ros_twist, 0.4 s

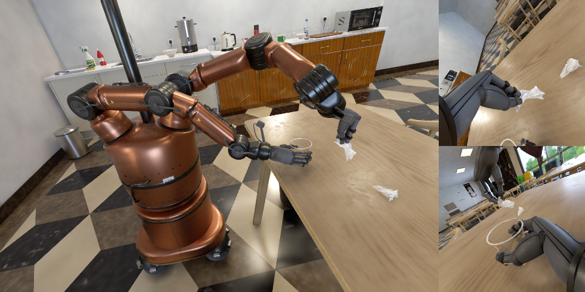R 312 546 800, -30 92 -26, 95 31 0, 47, tips 12 10 104, 18 69 105, 3 69 105, -11 68 102. L 400 625 874, 0 7 -100, 24 -97 -6, 0, tips 12 -30 105, 18 -42 105, 3 -44 107, -11 -38 102. Camera 857 225 1205, -86 7 -51, 15 98 -13

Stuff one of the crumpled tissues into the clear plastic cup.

right_twist: {linear: {x: 0.000, y: 0.000, z: 0.000}, angular: {x: 0.00, y: 0.00, z: 0.00}}
right_gripper: {position: 0.032}
right_thumb: {thumb_x: 0.000, thumb_y: 0.000, thumb_z: 0.000}
right_index: {index_x: 0.000, index_y: 0.000, index_z: 0.000}
right_middle: {middle_x: 0.000, middle_y: 0.000, middle_z: 0.000}
right_ring: {ring_x: 0.000, ring_y: 0.000, ring_z: 0.000}
left_twist: {linear: {x: -0.099, y: -0.083, z: 0.057}, angular: {x: -0.02, y: 0.70, z: -0.08}}
left_gripper: {position: 0.000}
left_thumb: {thumb_x: 0.000, thumb_y: 0.000, thumb_z: 0.000}
left_index: {index_x: 0.000, index_y: 0.000, index_z: 0.000}
left_middle: {middle_x: 0.000, middle_y: 0.000, middle_z: 0.000}
left_ring: {ring_x: 0.000, ring_y: 0.000, ring_z: 0.000}
